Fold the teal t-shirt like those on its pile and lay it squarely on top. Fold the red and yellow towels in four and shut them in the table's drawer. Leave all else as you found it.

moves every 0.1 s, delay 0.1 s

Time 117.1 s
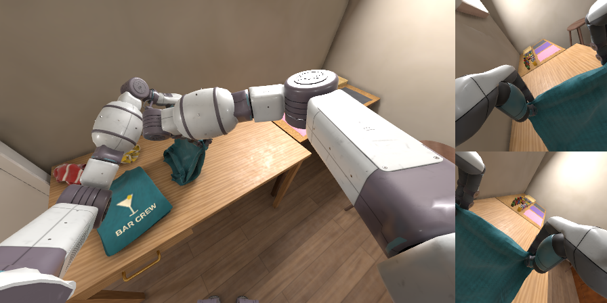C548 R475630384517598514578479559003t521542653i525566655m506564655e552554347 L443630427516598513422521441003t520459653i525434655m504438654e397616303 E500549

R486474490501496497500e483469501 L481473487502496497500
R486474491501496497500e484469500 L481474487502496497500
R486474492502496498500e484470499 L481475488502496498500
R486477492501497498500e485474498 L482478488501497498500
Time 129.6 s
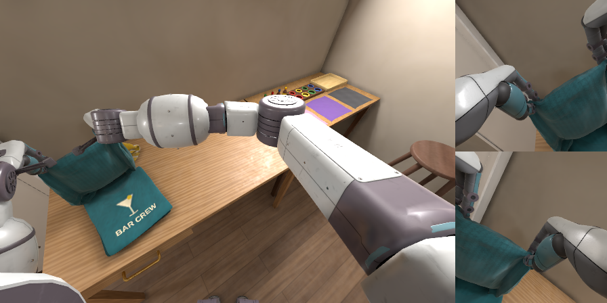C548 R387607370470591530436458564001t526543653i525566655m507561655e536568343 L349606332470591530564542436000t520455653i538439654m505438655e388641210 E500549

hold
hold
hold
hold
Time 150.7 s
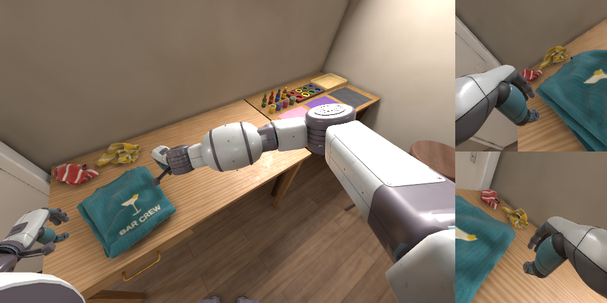C548 R431648364484597517432477569037t521529653i530586654m506587654e569573342 L357649299488597519552523418035t521470653i530414655m506414654e379600151 E500549

R462503502496498496500e456491505 L497503531495497497500
R463505503496498495500 L498506530495497496500
R465509502496497495500 L499507529495497496500
R466510502496497496500e463507495 L499509528495496497500e479505539
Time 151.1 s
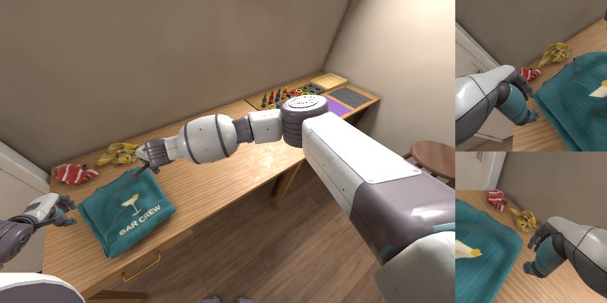C548 R415649364490599510428486568037t521529653i530586654m506587654e551569344 L356651311492599512557514419035t521470653i530414655m506414654e368605168 E500549

R469511501497498497500e469523490 L499509526495497497500
R471511500497498497500e472534486 L501510524496497497500
R474512499497498497500e474534485 L502510521497497497500
R476511499498498497500e475529485 L501510520497498498500
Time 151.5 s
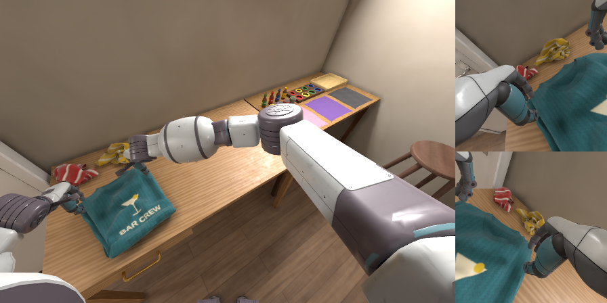C548 R404653365495600505426493566037t521529653i530586654m506587654e537576340 L356654321496600505561506421035t521470653i530414655m506414654e360607183 E500549

R479510499498498498500e477525485 L501509517497498498500
R483510499498499498500e481522486 L501508514497498498500
R490506500e488514491 L501504508
L501501504
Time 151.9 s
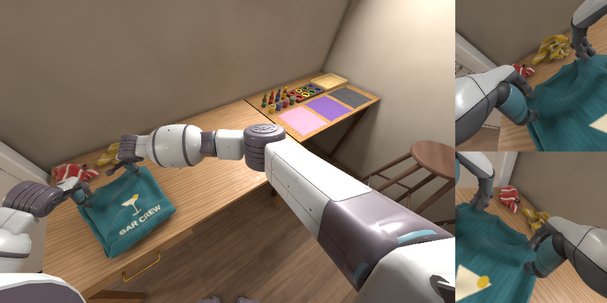C548 R394659364500600500423500564037t521529653i530586654m506587654e527586334 L356659329500600500564500423035t521470653i530414655m506414654e357609194 E500549

L501500500
hold
hold
hold
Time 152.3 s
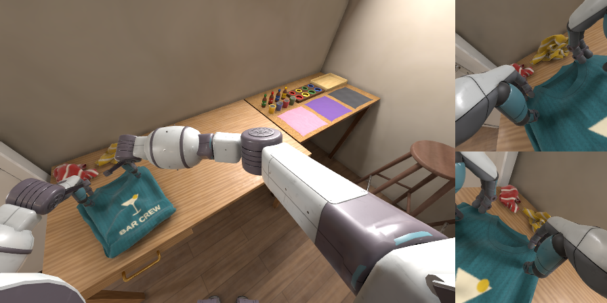C548 R393659365500600500424500564037t521529653i530586654m506587654e525587334 L356659330500600500564500424035t521470653i530414655m506414654e357609195 E500549

R499504501e499506497 L499504501
R499507502e498512494 L498508501
R498511502e497516492 L498512501
R498513503e497515492 L498512502
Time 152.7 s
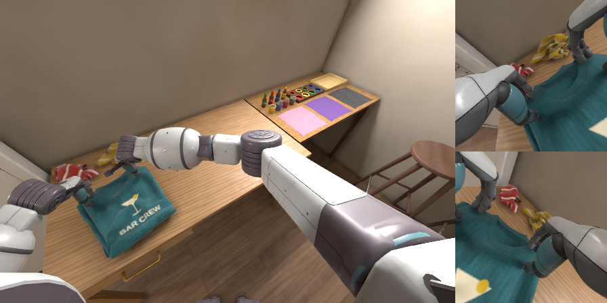C548 R393660365500600500423500564037t521529653i530586654m506587654e525590332 L356660330500600499564499424035t521470653i530414655m506414654e357609195 E500549

R498514503e496512493 L497513502
R498513503 L497514502
R498511503 L497513501
R498510501 L498509501
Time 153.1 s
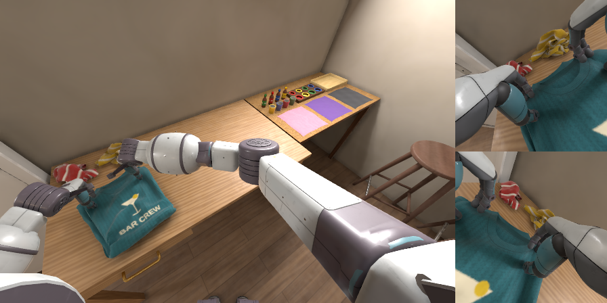C548 R392665366500600500424500565037t521529653i530586654m506587654e524594329 L355666330500600499564499424035t521470653i530414655m506414654e358611195 E500549

R500507501 L498505501
hold
R500501501 Lm499500500
Rt500501500 L500501500
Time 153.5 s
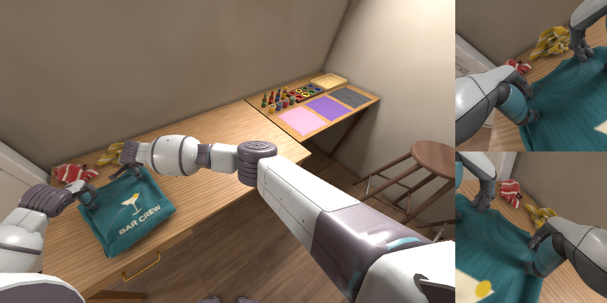C548 R391668367500600500424500564037t522529653i530586654m506587654e523596329 L354668331500600499564499424035t522470654i530414655m506414654e359612196 E500549

hold
Lt500500499
R500501500i500500501m500499501
R500502500t499501500 L500502501
L500503501
R500502501i500501500
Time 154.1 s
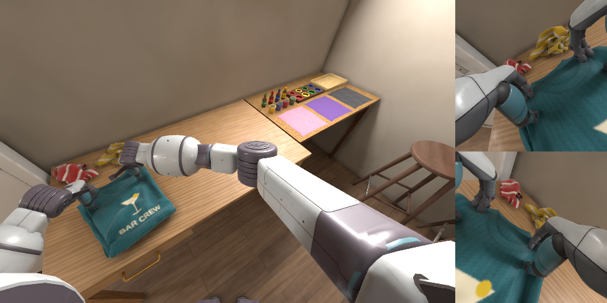C548 R391668366500600500424500564036t521530653i530586655m506586655e523596328 L354669331500600499564499424036t522471653i530414655m505414654e359612195 E500549

Lm501499501
Rm500500499 Lt499500501
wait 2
Rm500501500 Lt500499500
R499502500 L499502500
R499503500 L499503500
